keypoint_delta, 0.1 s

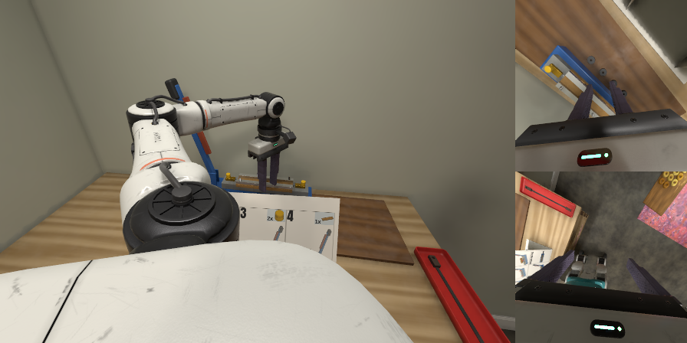R 372 107 -94, 0 100 0, 18 0 -98, 128. L 34 434 615, 0 100 1, -71 1 -70, 40. Base. Head 80 32. Camera 567, 0 53 85, 100 0 0

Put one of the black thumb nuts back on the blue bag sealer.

R500500500 L504537484487500519513500477 B500500500
